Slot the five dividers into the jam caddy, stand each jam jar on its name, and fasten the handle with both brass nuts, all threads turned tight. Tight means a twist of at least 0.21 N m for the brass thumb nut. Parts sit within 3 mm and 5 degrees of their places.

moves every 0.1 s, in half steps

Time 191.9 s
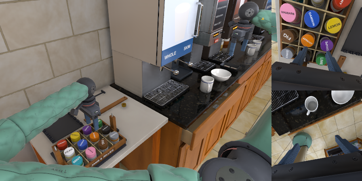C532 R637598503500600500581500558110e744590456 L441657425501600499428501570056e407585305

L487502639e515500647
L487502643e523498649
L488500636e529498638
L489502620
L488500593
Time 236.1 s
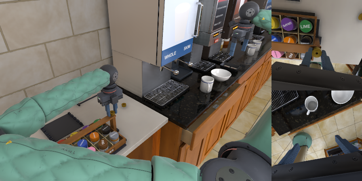C532 R637598502500600500581500558110e744591456 L465647432500600500576500565027e408582319

hold
hold
hold
hold
L499498498500506500500
L499498498500510500500
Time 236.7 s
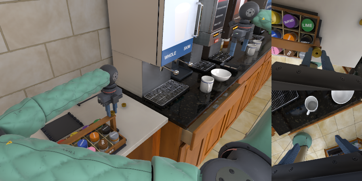C532 R637598502500600500581500558110e744591456 L465647432500600500574500568027e408583320

L499498498500508500500
hold
hold
L501498497502522499500
L501498497502544499500e502502508
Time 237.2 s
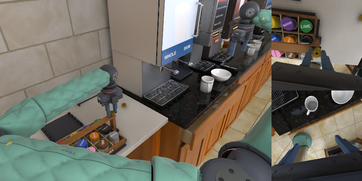C532 R637598502500600500581500558110e744591456 L465647432500600500581500558026e408583320

L501498497500554500500
L499498498500554500500
L499498498500556500500
L501498497500490500500e500504509
Le502496508
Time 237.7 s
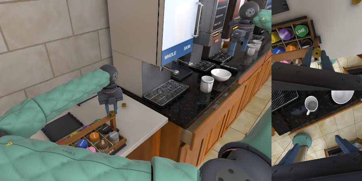C532 R637598502500600500581500558110e744591457 L465647432500600500592500540026e408583320

hold
hold
hold
L501498497500504500500
L501498497500510500500
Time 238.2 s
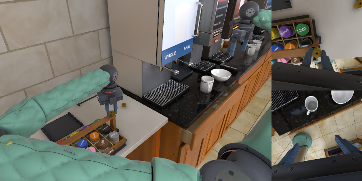C532 R637598502500600500581500558110e744591457 L465647432500600500592500540026e408583320

hold
L500498496500506500500
hold
hold
L501498497500502500515
hold
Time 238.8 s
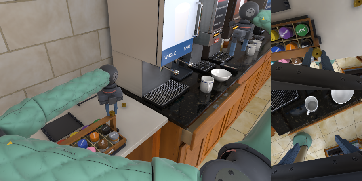C532 R637598502500600500581500558110e744591457 L465647432500600500593500538026e408583319

hold
hold
L498496496
L498486496
L500474500
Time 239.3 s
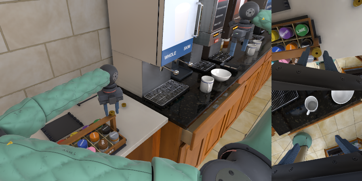C532 R637598502500600500581500558110e744591457 L465646432500600500593500537041e408583320

L504466516502494499500
L507470537500484500500
L511492562500458500500
L515516580500432500500e520502593
L515534584500410500500e523504594
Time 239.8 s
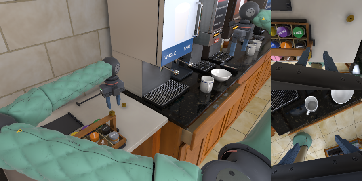C532 R637598502500600500581500558110e744591457 L467643444500600499579500561041e411581331

L514536582502400499500e525506590
L513536574503398501500e525512581
L513532570501396502500e527512580
L513532567500396500500e529516580
L515534571502396499500e531520580
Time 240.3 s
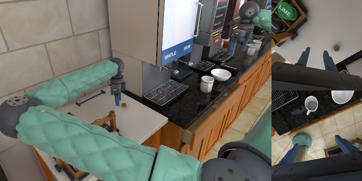C532 R637598502500600500581500558110e744591457 L471653464500600499502501600041e417582350

L514538576503396501500e535522583
L514538576501400502500e539516583
L514540573500412500500
L513536565502430499500
L507528546503456501500
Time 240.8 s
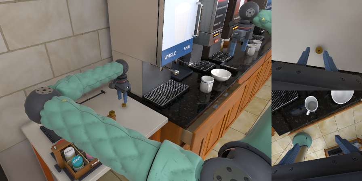C532 R637598502500600500581500558110e744591457 L474663484500600500428501570041e425586368

L505520527501474502500
L502510508
hold
L498498496502500499500
hold
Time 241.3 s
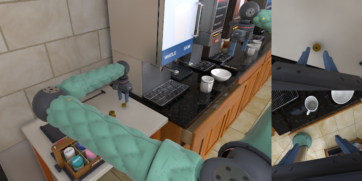C532 R637598502500600500581500558110e744591457 L475667488500600500421500561041e427588372

hold
L500504500
L501514497
L501524497e509514513
L500530496
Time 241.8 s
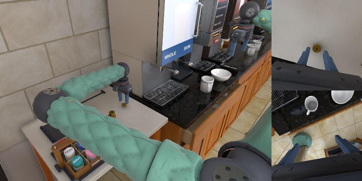C532 R637598502500600500581500558110e744591457 L475670488500600500421500561041e427590372

L501528497
L501524497
L501518497
L501512497
L501506497
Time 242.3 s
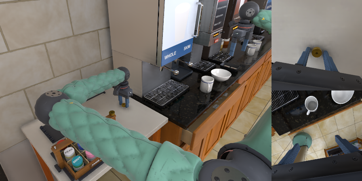C532 R637598502500600500581500558110e744592457 L475676488500600500421500561041e428593373

hold
hold
hold
L498496496500500500460
hold
hold
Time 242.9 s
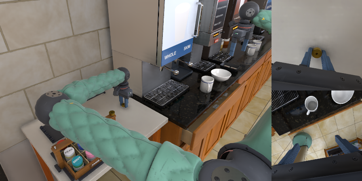C532 R637598502500600500581500558110e744592457 L475677488500600500421500561028e428593373

L501498497
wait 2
L500488496
L498478492
L485468474500492500500
L470464450500480500500
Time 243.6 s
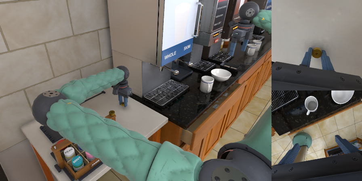C532 R637598502500600500581500558110e744592457 L473673485500600500419500558027e427592371

L453458419500460500500e462476429
L442454397500442500500e456476412
L435452383500424500500e452472392
L434454381499414498500e458474389
L432456382499404498500
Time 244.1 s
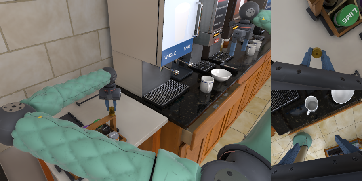C532 R637598502500600500581500558110e744592457 L458662458500600501400500501027e414584344

L435456387499400498500
L435456389498398501500e476486394
L439458392497400499500e481482391
L440458394499400498500e486486393
L439460392500398500500e491494393
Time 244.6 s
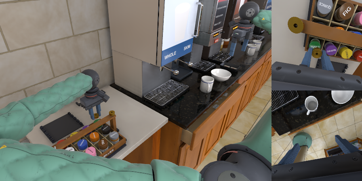C532 R637598502500600500581500558110e744592457 L442652431500600501437501423027e408580313

L437458393500398500500e495498393
L437458393498402501500e500500393
L435456389499402498500e505504386
L435454383500402500500e511506385
L432456382500408500500
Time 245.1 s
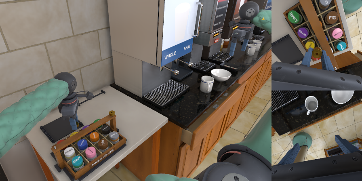C532 R637598502500600500581500558110e744592457 L426641403500600501519501402027e409580280

L435458383498418501500
L442464397499438498500
L451472415499454498500
L467484443498472501500
L479494463498486501500
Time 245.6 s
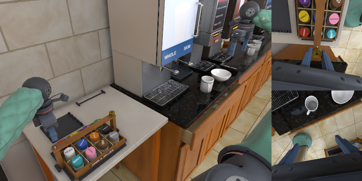C532 R637598502500600500581500558110e744592457 L414634382500600500560500420027e414586256

L492500484
L498500492500498500500
hold
L502496499
hold
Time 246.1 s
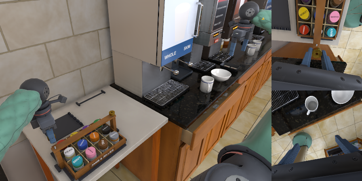C532 R637598502500600500581500558110e744592457 L413635380500600500561500421027e415587254

hold
L501498497
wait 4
Re499484503 L504518498e497490508
L504538498
L501548497
